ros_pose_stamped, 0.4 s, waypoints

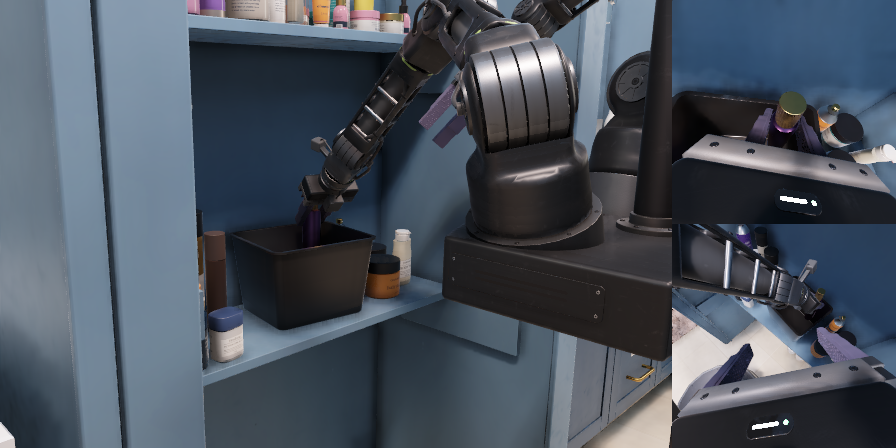R 430 -136 396, 52 39 -76, 77 -61 21, 110. L 721 -81 189, 72 -22 -66, -28 -96 0, 39. Camera -319 839 476, 70 -68 -21, -69 -72 1
right_pose: {position: {x: 0.4300, y: -0.1357, z: 0.3957}, orientation: {x: -0.827, y: -0.440, z: -0.345, w: 0.055}}
right_gripper: {position: 0.1100}
left_pose: {position: {x: 0.7214, y: -0.0814, z: 0.1892}, orientation: {x: 0.901, y: -0.129, z: 0.410, w: 0.061}}
left_gripper: {position: 0.0394}

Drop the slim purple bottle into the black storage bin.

right_pose: {position: {x: 0.4298, y: -0.1355, z: 0.3957}, orientation: {x: -0.827, y: -0.440, z: -0.345, w: 0.054}}
left_pose: {position: {x: 0.7228, y: -0.0828, z: 0.1312}, orientation: {x: 0.900, y: -0.134, z: 0.410, w: 0.061}}
left_gripper: {position: 0.0302}
